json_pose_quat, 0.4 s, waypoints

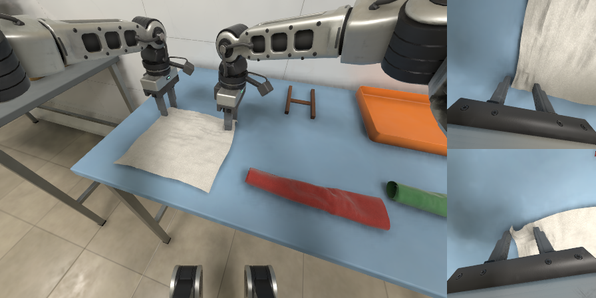R 513 -23 13, -2 0 -100, -95 31 2, 46. L 582 176 13, -2 1 -100, -95 31 2, 46. Base. Head 0 49. Camera 118 0 345, 66 0 -75, 0 -100 0
{"right": {"position": [0.513, -0.023, 0.013], "rotation": [0.007, 0.586, -0.811, -0.006], "gripper": 0.046}, "left": {"position": [0.582, 0.176, 0.013], "rotation": [0.007, 0.588, -0.809, -0.008], "gripper": 0.046}, "base": [0.000, 0.000, 0.000], "head": [0.000, 0.849]}

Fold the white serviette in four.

{"right": {"position": [0.512, -0.022, 0.010], "gripper": 0.042}, "left": {"position": [0.580, 0.177, 0.010], "gripper": 0.042}, "head": [-0.001, 0.850]}
